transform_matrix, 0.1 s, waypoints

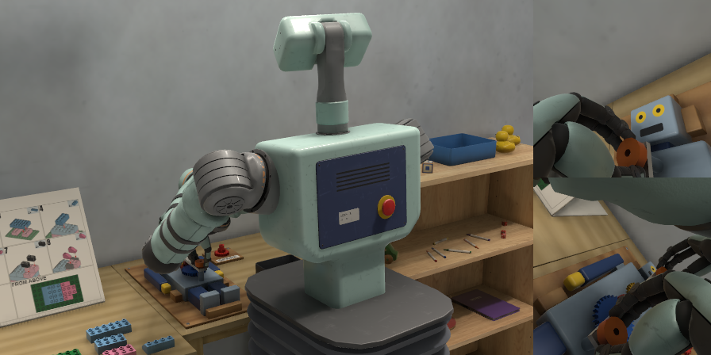R 395 112 101, -1 1 -100, 98 18 0, 27, tips 13 20 105, 20 59 106, 6 59 105. L 561 103 99, 0 -1 -100, -90 -43 0, 20, tips 10 -22 104, 20 -56 105, 6 -55 104. Base. Camera -1023 862 754, 80 -54 -27, -56 -83 -2
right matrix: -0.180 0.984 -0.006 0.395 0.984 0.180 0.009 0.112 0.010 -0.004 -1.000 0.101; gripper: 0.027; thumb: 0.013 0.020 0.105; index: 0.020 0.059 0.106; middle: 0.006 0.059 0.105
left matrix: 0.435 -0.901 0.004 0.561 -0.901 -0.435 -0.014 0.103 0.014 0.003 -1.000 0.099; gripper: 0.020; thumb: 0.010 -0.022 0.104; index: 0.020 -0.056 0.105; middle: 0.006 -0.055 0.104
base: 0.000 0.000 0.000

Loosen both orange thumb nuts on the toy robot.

right matrix: -0.115 0.993 0.001 0.395 0.993 0.115 0.002 0.111 0.002 0.001 -1.000 0.100; gripper: 0.008; thumb: 0.013 0.025 0.105; index: 0.020 0.053 0.105; middle: 0.006 0.054 0.105
left matrix: 0.493 -0.870 0.003 0.561 -0.870 -0.493 -0.004 0.102 0.005 0.000 -1.000 0.099; gripper: 0.022; thumb: 0.011 -0.022 0.104; index: 0.020 -0.057 0.105; middle: 0.006 -0.056 0.104
